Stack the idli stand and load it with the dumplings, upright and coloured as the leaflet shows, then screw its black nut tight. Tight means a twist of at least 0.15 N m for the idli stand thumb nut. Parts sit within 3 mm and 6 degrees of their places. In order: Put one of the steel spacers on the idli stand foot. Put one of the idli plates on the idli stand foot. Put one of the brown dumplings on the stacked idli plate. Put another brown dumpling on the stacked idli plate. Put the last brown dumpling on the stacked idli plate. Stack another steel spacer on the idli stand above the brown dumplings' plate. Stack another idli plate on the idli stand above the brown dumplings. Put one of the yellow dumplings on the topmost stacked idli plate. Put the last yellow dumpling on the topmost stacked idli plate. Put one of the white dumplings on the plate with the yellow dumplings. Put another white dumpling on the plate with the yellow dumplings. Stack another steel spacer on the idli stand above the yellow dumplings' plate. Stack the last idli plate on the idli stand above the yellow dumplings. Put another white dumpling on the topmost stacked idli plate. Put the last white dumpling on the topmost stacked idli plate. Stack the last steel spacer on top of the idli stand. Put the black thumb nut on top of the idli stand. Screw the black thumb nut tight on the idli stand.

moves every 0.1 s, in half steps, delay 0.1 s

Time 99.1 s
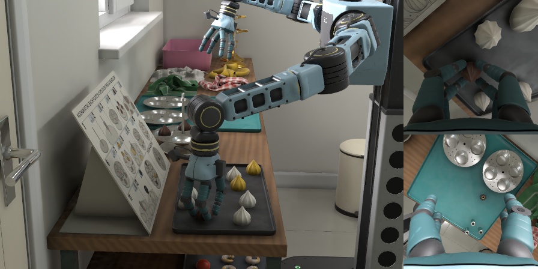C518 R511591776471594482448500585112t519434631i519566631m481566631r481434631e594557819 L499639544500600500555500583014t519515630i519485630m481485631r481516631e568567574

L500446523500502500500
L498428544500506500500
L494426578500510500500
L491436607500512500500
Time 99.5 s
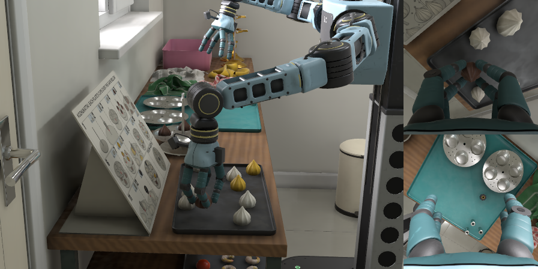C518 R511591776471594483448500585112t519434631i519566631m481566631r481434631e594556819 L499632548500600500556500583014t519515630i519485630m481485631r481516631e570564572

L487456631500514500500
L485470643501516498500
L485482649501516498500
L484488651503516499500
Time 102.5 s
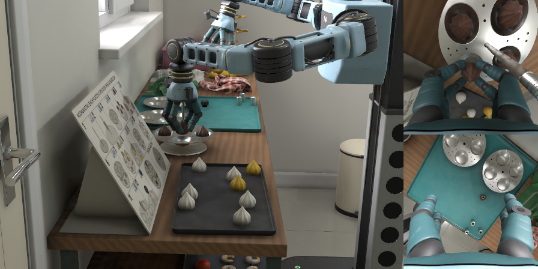C518 R512591776471594482448500585112t519434631i519566631m481566631r481434631e595556819 L485625653500600500585500553015t518515630i519484631m481485631r481515630e541567601

hold
hold
L503510497
L503520497
L503530497
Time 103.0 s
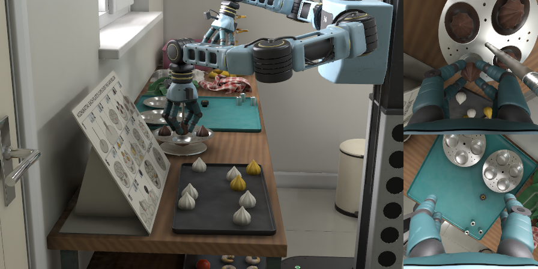C518 R512591776471594482448500585112t519434631i519566631m481566631r481434631e595556819 L485625652500600500585500553015t518515630i519484631m481485631r481515630e541567600

L501532496498500499500m500505499r500496499
L501524498t500499500i500501500m500502500r500499500
L503514499t500501500i500499500m500499500r500501500
L503506499t500502500i500498500m500498500r500502500
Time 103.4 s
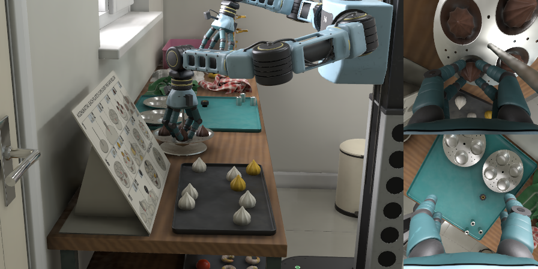C518 R511591776471594482448500585112t519434631i519566631m481566631r481434631e595556819 L485630652501600500585500553015t519515630i519484631m481484631r481516630e541569601

hold
hold
Lt500502500i500497500m500498500r500502500
hold
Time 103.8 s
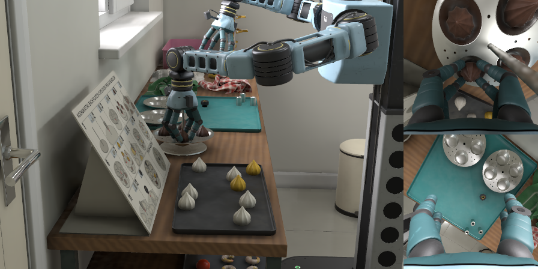C518 R512591776471594482448500585112t519434631i519566631m481566631r481434631e595556819 L485630652500600499585500553018t519517630i519483631m481482631r481518630e541569601

Li500497500r500501500
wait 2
L503498499
Li500501500
hold
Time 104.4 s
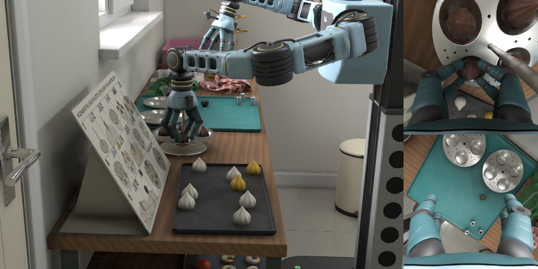C518 R512591776471594482448500585112t519434631i519566631m481566631r481434631e595556819 L485630652500600499585500553023t519519630i519480630m481481631r481519631e541569601

Li500501500
L501498498
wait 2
L503498499
Lt500501500i500499500m500499500
Lr500501501
L503496499t500502501i500498501
L503486499503498503500m500499500
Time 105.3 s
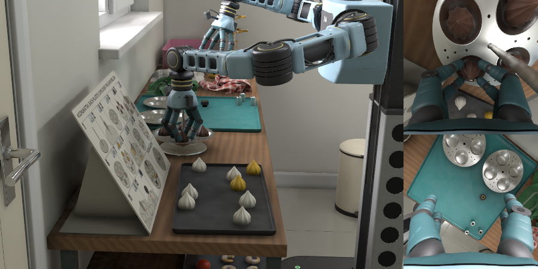C518 R512591776471594482448500585112t519434631i519566631m481566631r481434631e595556819 L485630652500600499585500553023t519519630i519480630m481480631r481519631e541569601

L505474498505498504500t500506501i500495501m500495500r500505500
L513462494516498510500t500505500i500495500m500495500r500505500
L522454491524498517500
L530454485533496522500
